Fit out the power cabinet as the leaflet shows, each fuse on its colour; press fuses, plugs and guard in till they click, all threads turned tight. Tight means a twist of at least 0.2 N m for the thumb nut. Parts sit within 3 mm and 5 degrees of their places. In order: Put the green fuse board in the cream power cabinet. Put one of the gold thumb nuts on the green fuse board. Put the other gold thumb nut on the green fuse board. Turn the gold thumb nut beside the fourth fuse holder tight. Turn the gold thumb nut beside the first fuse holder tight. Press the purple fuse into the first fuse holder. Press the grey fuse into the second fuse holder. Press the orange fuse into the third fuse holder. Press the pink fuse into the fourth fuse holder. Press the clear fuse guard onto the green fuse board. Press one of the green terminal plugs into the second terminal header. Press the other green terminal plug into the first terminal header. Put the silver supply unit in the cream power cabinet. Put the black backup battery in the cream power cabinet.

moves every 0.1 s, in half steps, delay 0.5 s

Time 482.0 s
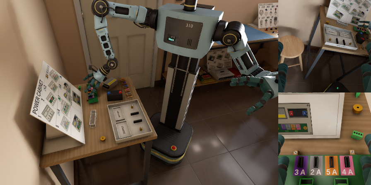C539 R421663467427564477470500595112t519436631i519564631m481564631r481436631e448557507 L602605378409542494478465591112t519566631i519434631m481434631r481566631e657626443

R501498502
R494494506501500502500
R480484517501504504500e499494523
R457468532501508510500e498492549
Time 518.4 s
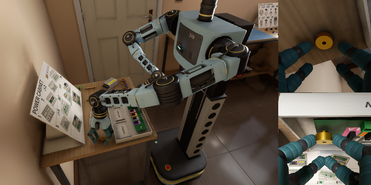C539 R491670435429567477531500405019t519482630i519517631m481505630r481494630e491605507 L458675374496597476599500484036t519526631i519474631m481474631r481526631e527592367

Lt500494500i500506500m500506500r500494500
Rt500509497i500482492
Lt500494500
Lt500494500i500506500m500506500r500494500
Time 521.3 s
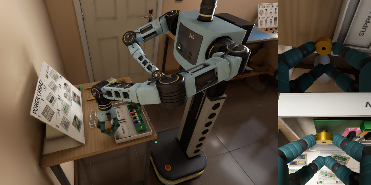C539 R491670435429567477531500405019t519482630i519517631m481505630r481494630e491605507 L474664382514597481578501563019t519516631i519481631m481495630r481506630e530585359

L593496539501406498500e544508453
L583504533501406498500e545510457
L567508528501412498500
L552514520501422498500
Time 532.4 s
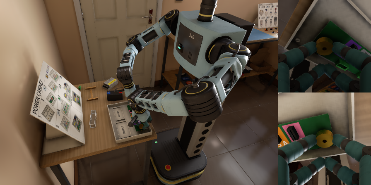C539 R497672436524597502493499600019t518483631i519517631m481506627r481494627e496614510 L508672398514597520418500558018t519517630i519483631m481495630r481505630e545578340

Rt500498500i500502500m500502500r500498500 Lt500502500i500498500m500498500r500502500
R502500499t500496500i500504499m500504500r500496500 Lt500504500i500496500m500496500r500504500
Rt500494500i500505499m500510501r500490501 L502500501500502500500t500508500i500493500m500487500r500514500
Rt500496500m500512502r500488502 Li500493500m500486501r500515501
Ri500502500m500511503r500489503 Lt500502500i500498500m500488501
Rr500492502 L502498501
R501498502500492500500m500505502r500495502 L501498502500492500500t500498500i500502500r500503500e498492501
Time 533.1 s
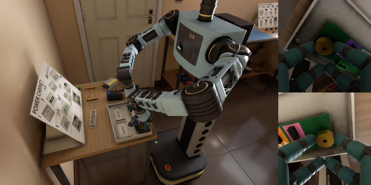C539 R497672436524597502493500600024t518480631i519521631m481508627r481492627e496614510 L508672398514597520418500558024t519519631i519480631m481492630r481508630e545578340

R499498504500480500500 L499498502500478500500m500498500
R498500507500460500500e490486488 L497500503500460500500
R499500509498442501500 L495498504500440500500
R497498509498420501500 L493498504498420501500
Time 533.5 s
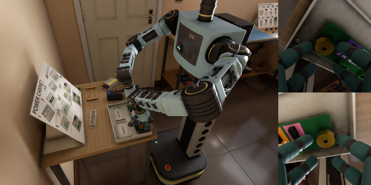C539 R497672436524597502492500600032t518476631i519524631m481520630r481479630e496614510 L508672398514597520419500559034t519525631i519475631m481478631r481522631e545578340

R497498511500400500500 L490500503498400501500
R493498512500382500500 L488500502501382502500
R489498512500368500500e482470470 L487500498501368502500e519500486
R486498508500360500500e481466472 L486498496501360502500e515504489
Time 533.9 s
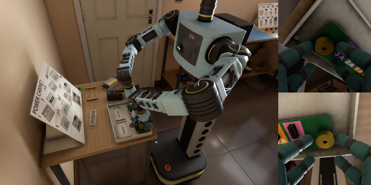C539 R496672437523597507468500595032t518476631i519524631m481523631r481477631e495612509 L507672398509597523407500536031t519524631i519476631m481477631r481523631e546577339

R485498507500356500500e481464479 L488498493500356500500e510512493
R485500505500354500500e483466486 L489498491500354500500e510526497
R484500501500354500500e484466495 L492498488500352500500e504532501
R484500496500354500500e485466500 L495498485501352502500e498536507
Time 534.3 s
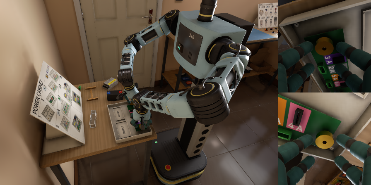C539 R495672439515597519420500560032t518476631i519524631m481523631r481477631e492609504 L505672398494597523403500477031t519524631i519476631m481476631r481523631e550577336

R488498493500354500500e486464508 L497500484501352502500e491538511
R489498491500354500500e486464515 L502500485501352502500e484538517
R492498488500354500500e486462521 L506500486501352502500e480538523
R495500485500354500500e487462525 L509498487499352502500e478536525
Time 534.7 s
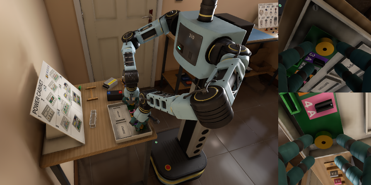C539 R491672439495597523403500477032t518476631i519524631m481523631r481477631e489602501 L502672396479597511454500411031t519523631i519476631m481476631r481523631e551580336

R499498484500354500500e488462529 L511498488498354501500e480536525
R504498484500354500500e490462530 L516498491500354500500e483536526
R506498486500354500500e491460532 L517500495500354500500e486534523
R509498487500354500500e492460528 L520500498500354500500e493532519
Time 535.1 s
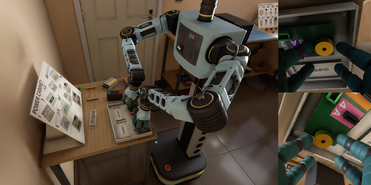C539 R489672437478597511455500411032t518476631i519524631m481523631r481477631e487596503 L502672393478597491539500408031t519523631i519476631m481476631r481523631e549587338

R513498488499354498500e494460523 L520500502498354501500e493532519
R516498491499354498500e495462516 L518498505498354501500e502530512
R519498492498354499500e496466507 L517498509498354501500e507528508
R518498497498354501500 L516500512501354502500e513526502
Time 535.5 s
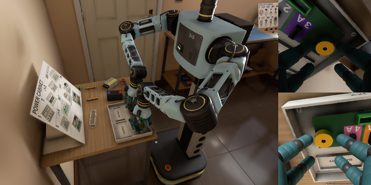C539 R488672434478597491540500408032t518476631i519524631m481523631r481477631e485590508 L505672390494597477596500472031t519523631i519476631m481476631r481523631e547593342

R517498501498354501500 L515500514501354502500
R518498505498356501500 L509500516500358500500
R517498507500360500500 L507498515500362500500
R515498508500370500500 L503500516500372500500
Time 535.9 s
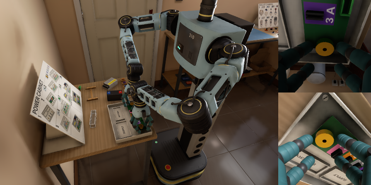C539 R491672432494597477596500472032t518476631i519524631m481523631r481477631e484583511 L508672391514597480583500556031t519523631i519476631m481476631r481523631e546598344

R512500511500382500500 L500500515498384501500e527510486
R510500512498400501500 L500500513500400500500
R507500510498416501500e500504479 L499498509500416500500
R505498509500440500500e500502479 L498498507500440500500
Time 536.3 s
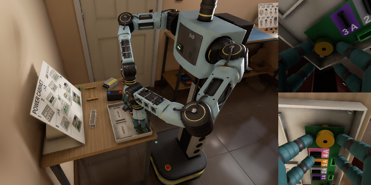C539 R495672432515597481578500562032t518476631i519524631m481523631r481477631e484580510 L510672394524597500503500600031t519523631i519476631m481476631r481523631e550602343

R502498506500466500500e500498485 L499498504500466500500
hold
hold
hold
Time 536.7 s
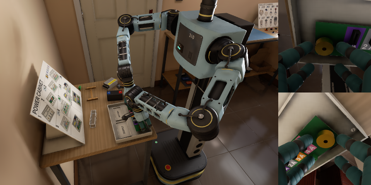C539 R496672434523597491536500593032t518476631i519524631m481523631r481477631e484582506 L510672396521597512451500587031t519523631i519476631m481476631r481523631e555604341

Rt500504500i500495500m500495500r500505500 Lt500496500i500506500m500505500r500495500
hold
Rt500504500i500495500m500495500r500505500 Lt500495500i500506500m500505500r500495500
Rt500504500i500495500m500496500r500504500 Lt500496500i500501500m500505500r500496500
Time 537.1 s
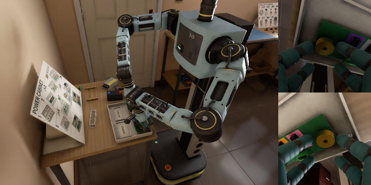C539 R496672435524597495521500598032t518476631i519524631m481523631r481477631e484582505 L509672397519597515438500579031t519523631i519476631m481476631r481523631e556604341

Rt500502500i500499500m500499500r500501500 Lt500497499i500507498m500506498r500494498
Rt500504499i500491497m500492497r500508497 Lt500490496i500518493m500516494r500484494
Rt500511496i500481492m500482492r500518492 Lt500484493i500528486m500524488r500476488
Rt500517492i500471486m500474486r500526486 Lt500483493i500529486m500521489r500479489
R502500499500502500500m500480489r500520489 L501500502500502500500t500481492i500530485m500516491r500484491
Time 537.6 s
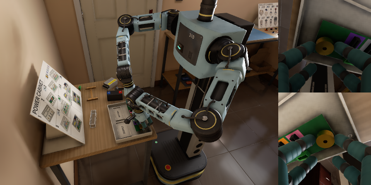C539 R496672435524597495521500598024t518481631i519520631m481518631r481482631e484582505 L509672397519597515438500579023t519519631i519481632m481481631r481518631e556604341

R502500499500512500500t500517493i500471486m500484492r500517491 L502500499500514500500r500485492
R501498498500528500500 L503500497500530500500
R499498496500550500500 L503498495500550500500
R498498492500570500500 L504498493500568500500
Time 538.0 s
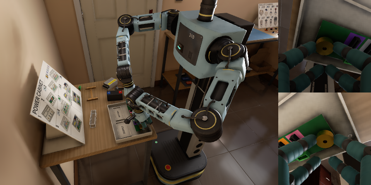C539 R496672435524597495521500598019t518483630i519518631m481507627r481493627e484582505 L509672397519597515439500579019t519517630i519482631m481494627r481505626e556604341

R495498491501592502500e499492519 L505498490500590500500
R493498490501608502500e499488519 L505498488501610502500t500483493i500529486m500514492
R489498491500626500500i500472487r500516492e500488513 L500500487501626502500
R488498493500636500500 L498498486498638501500
